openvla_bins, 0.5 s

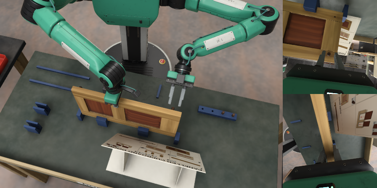R -99 32 1106, 0 48 88, -27 85 -46, 21. L 137 35 1108, -23 97 -3, 97 23 -13, 30. Base. Camera 1244, -1 -47 -88

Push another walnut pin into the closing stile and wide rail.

128 128 128 128 128 128 1 123 141 125 100 120 131 70 128 128 128
